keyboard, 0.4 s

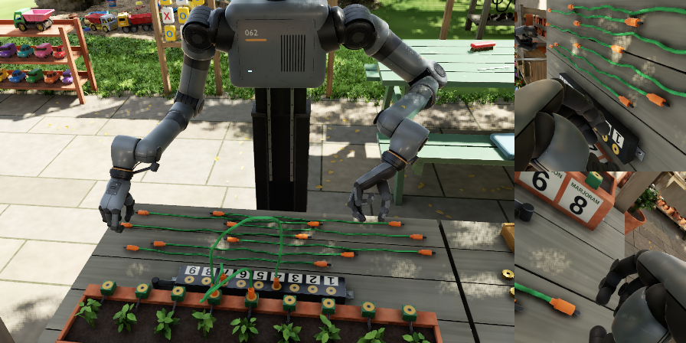R -415 813 953, 0 100 -1, -34 -1 -94, 12, tips 17 27 108, 26 66 109, 6 44 75, -13 40 66. L 264 724 857, -4 74 -68, 92 -23 -31, 30, tips 17 -23 124, 26 -70 124, 6 -70 125, -13 -40 67. Base. Camera 879, -2 56 83, 100 4 0

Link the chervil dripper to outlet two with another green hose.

R> d14 f41 s23 e1 x1
